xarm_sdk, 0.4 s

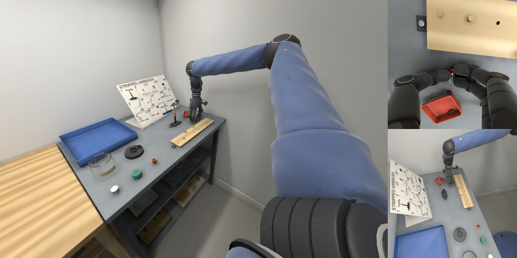R 826 -549 3, 0 0 -100, -35 94 0, 5, tips 0 -15 157, 15 12 159, -15 13 160. Base. Camera 130 -57 465, 70 -47 -54, -56 -83 0
arm.set_servo_cartesian([825.6, -548.7, 2.8, -179.9, -0.2, -159.2])
arm.set_gripper_position(26)
arm.move_thumb(0.0, -14.9, 157.4)
arm.move_index(15.2, 11.8, 158.7)
arm.move_middle(-15.2, 12.8, 159.6)
base.move(0.0, 0.0, 0.0)

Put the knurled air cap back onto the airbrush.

arm.set_servo_cartesian([832.4, -544.0, 40.6, -180.0, -0.2, -148.8])
arm.set_gripper_position(0)
arm.move_thumb(0.0, -9.3, 153.8)
arm.move_index(15.2, 7.5, 156.9)
arm.move_middle(-15.2, 6.0, 156.4)
